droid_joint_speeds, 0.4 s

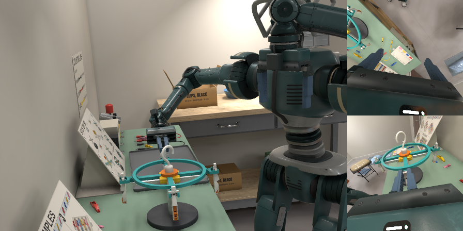R joints 117 99 -147 110 -5 40 -115, 393 -308 1026, 52 82 -25, 84 -54 1, 11. L joints 130 46 -102 93 -62 105 -132, 433 238 1272, 0 0 -100, 0 100 0, 110. Torso joints 473. Base. Camera 1218 805 1476, -60 -76 -23, -77 63 -7

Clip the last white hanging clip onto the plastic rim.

[-0.10, -0.16, -0.02, 0.00, 0.29, -0.08, -0.26, 1.00, 0.00, 0.00, 0.00, 0.00, 0.00, 0.00, 0.00, 0.00, 0.000, 0.000, 0.000, 0.000]
